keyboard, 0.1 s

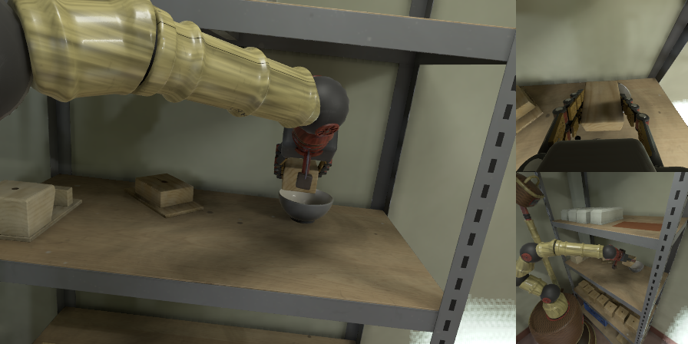R 112 203 774, 7 56 83, 100 0 -8, 69. Camera 345, 3 27 96, 99 -10 0

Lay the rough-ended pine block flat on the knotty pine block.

> a23 w3 q4 x10
